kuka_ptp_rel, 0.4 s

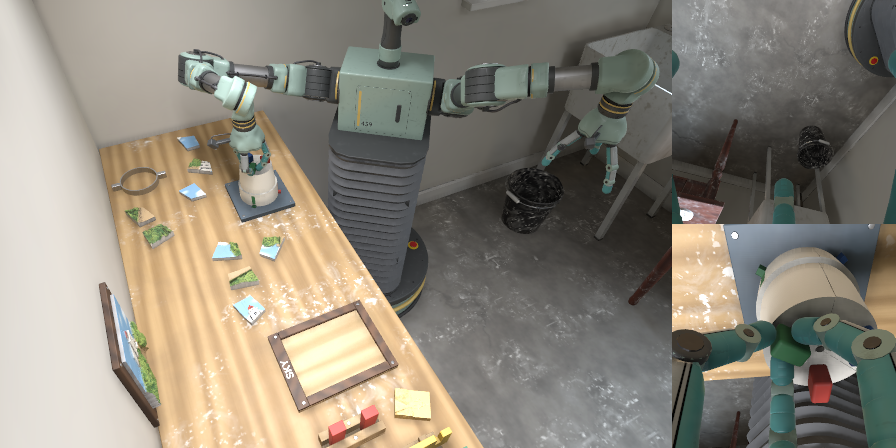R joints 122 64 -102 116 -112 126 6, 382 -332 144, -5 0 -100, -100 -4 5, 16, tips 0 -15 144, 15 7 145, -15 7 145. L joints 126 -1 81 77 -74 -134 56, 392 498 304, 0 0 -100, 0 -100 0, 142, tips 0 82 147, 71 -41 147, -71 -41 147. Torso joints 258. Base. Camera 1335 59 994, -68 -10 -73, -18 98 2

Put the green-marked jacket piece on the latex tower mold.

R: PTP_REL {A1 7.46, A2 1.03, A3 -2.57, A4 -5.45, A5 -3.20, A6 9.11, A7 -2.01}
R: GRIP(45.8)
R: SET_thumb({thumb_x 0.0, thumb_y -20.7, thumb_z 2.4})
R: SET_index({index_x 16.4, index_y 10.3, index_z 1.3})
R: SET_middle({middle_x -16.8, middle_y 11.4, middle_z 1.5})
L: PTP_REL {A1 0.03, A2 -0.06, A3 -0.08, A4 0.15, A5 -0.02, A6 -0.01, A7 -0.13}
